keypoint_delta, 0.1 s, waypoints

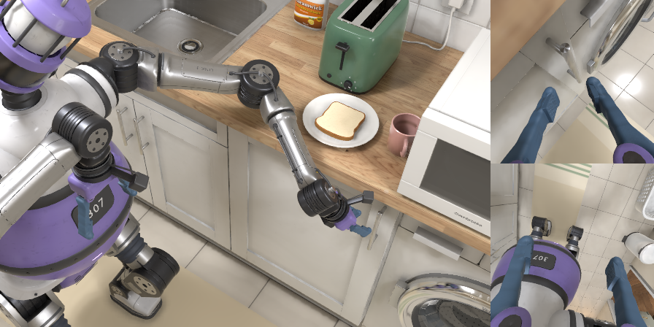R -246 842 611, 1 100 0, -56 1 -83, 100. L 292 1186 823, 60 77 21, 33 0 -94, 40. Camera 1985, 0 76 65, 100 0 0

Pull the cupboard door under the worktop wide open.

R469500469498501500498499499 L552544508506496500506497500
